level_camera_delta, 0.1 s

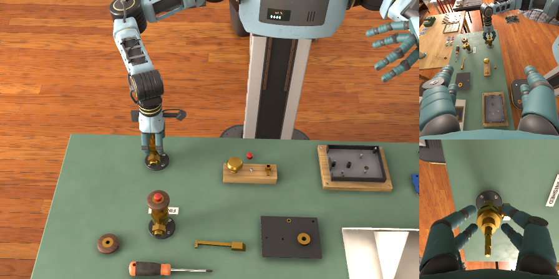R -146 1071 889, 0 100 0, -1 0 -100, 42, tips 19 -29 131, 19 29 131, -19 30 131, -19 -29 131. L 388 735 873, -81 59 1, 9 11 99, 112, tips 19 66 131, 19 -66 131, -19 -66 131, -19 66 131. Base. Camera 1159, 1 77 64, 100 -1 0

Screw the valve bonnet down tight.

R500500501500424500501t500500500i500500500m500500499r500500500 L500500500500500500500
